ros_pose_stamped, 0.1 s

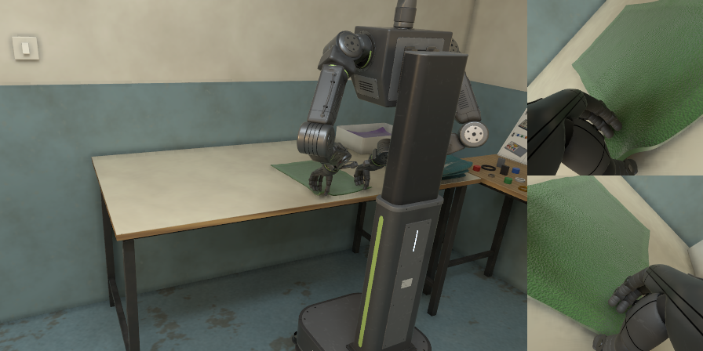R 193 -50 20, 1 0 -100, 100 -5 1, 35, tips 13 15 104, 17 63 105, 3 63 105, -11 64 102, -23 65 92. L 199 133 20, 0 0 -100, -100 6 0, 35, tips 13 -15 104, 18 -63 105, 3 -63 105, -10 -63 102, -23 -65 92. Base. Camera -1074 1058 658, 83 -43 -36, -44 -89 6
right_pose: {position: {x: 0.1933, y: -0.0504, z: 0.0205}, orientation: {x: 0.725, y: 0.689, z: 0.003, w: 0.001}}
right_gripper: {position: 0.0351}
right_thumb: {thumb_x: 0.0127, thumb_y: 0.0155, thumb_z: 0.1043}
right_index: {index_x: 0.0174, index_y: 0.0631, index_z: 0.1051}
right_middle: {middle_x: 0.0032, middle_y: 0.0633, middle_z: 0.1050}
right_ring: {ring_x: -0.0105, ring_y: 0.0637, ring_z: 0.1023}
right_little: {little_x: -0.0229, little_y: 0.0647, little_z: 0.0921}
left_pose: {position: {x: 0.1986, y: 0.1331, z: 0.0196}, orientation: {x: -0.687, y: 0.726, z: 0.001, w: 0.001}}
left_gripper: {position: 0.0355}
left_thumb: {thumb_x: 0.0128, thumb_y: -0.0152, thumb_z: 0.1041}
left_index: {index_x: 0.0177, index_y: -0.0635, index_z: 0.1053}
left_middle: {middle_x: 0.0030, middle_y: -0.0630, middle_z: 0.1050}
left_ring: {ring_x: -0.0105, ring_y: -0.0635, ring_z: 0.1021}
left_little: {little_x: -0.0232, little_y: -0.0650, little_z: 0.0918}
base: {forward: 0.0000, left: 0.0000, turn_left: 0.000}

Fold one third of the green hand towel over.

right_pose: {position: {x: 0.1930, y: -0.0507, z: 0.0225}, orientation: {x: 0.725, y: 0.689, z: 0.003, w: 0.001}}
right_gripper: {position: 0.0355}
right_thumb: {thumb_x: 0.0126, thumb_y: 0.0156, thumb_z: 0.1043}
right_index: {index_x: 0.0177, index_y: 0.0630, index_z: 0.1057}
right_middle: {middle_x: 0.0033, middle_y: 0.0626, middle_z: 0.1055}
right_little: {little_x: -0.0229, little_y: 0.0649, little_z: 0.0921}
left_pose: {position: {x: 0.1977, y: 0.1332, z: 0.0220}, orientation: {x: -0.689, y: 0.725, z: 0.001, w: 0.001}}
left_thumb: {thumb_x: 0.0122, thumb_y: -0.0153, thumb_z: 0.1039}
left_index: {index_x: 0.0177, index_y: -0.0639, index_z: 0.1052}
left_middle: {middle_x: 0.0029, middle_y: -0.0629, middle_z: 0.1050}
left_ring: {ring_x: -0.0105, ring_y: -0.0636, ring_z: 0.1021}
left_little: {little_x: -0.0232, little_y: -0.0652, little_z: 0.0918}
